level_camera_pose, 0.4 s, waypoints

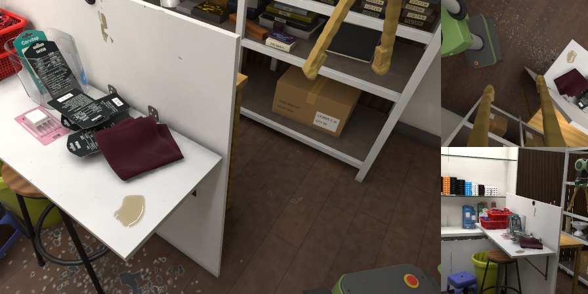R 195 241 405, 0 100 0, -98 0 -17, 96. Camera 1319, 3 72 70, 100 -4 0
R549560351500600500402500483096

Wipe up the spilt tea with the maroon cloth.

R545562351500600500402500480096
